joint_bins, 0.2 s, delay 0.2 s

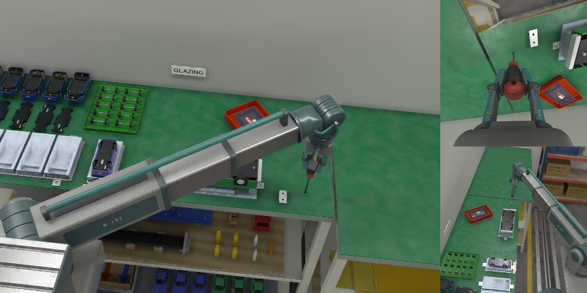R joints 58 96 157 157 3 -94 -47, 472 -657 150, 8 -1 -100, 19 98 0, 28. Torso joints 599. Base. Camera -562 -425 1337, 67 2 -74, 9 -99 5

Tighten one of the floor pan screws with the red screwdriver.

127 136 132 132 124 117 102 61 128 128 128 128
